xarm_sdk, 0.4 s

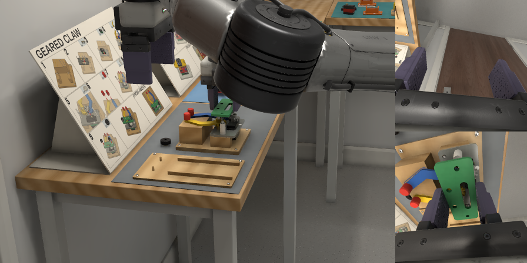R 496 -144 95, -1 -1 -100, -100 0 1, 42. L 499 292 315, 0 0 -100, 0 100 0, 94. Camera 148 1203 605, 27 -88 -38, -96 -28 -4
right.set_servo_cartesian([495.9, -143.6, 95.4, 179.6, -0.6, -90.2])
right.set_gripper_position(376)
left.set_servo_cartesian([499.1, 292.1, 314.9, -180.0, 0.0, -180.0])
left.set_gripper_position(850)

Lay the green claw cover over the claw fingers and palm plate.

right.set_servo_cartesian([495.8, -143.7, 86.0, 179.6, -0.7, -90.1])
right.set_gripper_position(307)
left.set_servo_cartesian([499.1, 292.1, 314.8, -180.0, 0.0, -180.0])
